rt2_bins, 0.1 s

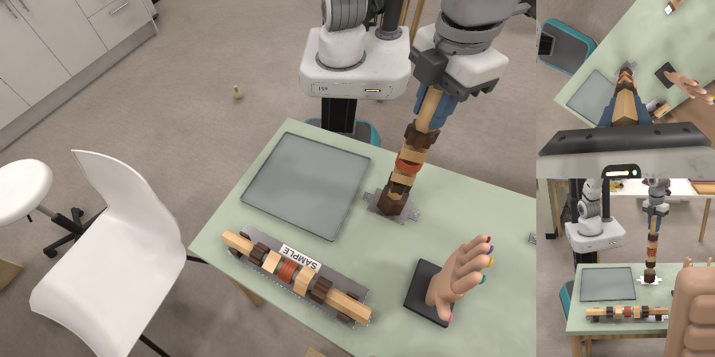R 569 172 306, 1 0 -100, 85 53 0, 29. Camera 951 47 656, -52 -24 -82, -23 96 -14

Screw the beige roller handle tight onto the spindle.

0 128 128 128 128 128 97 255
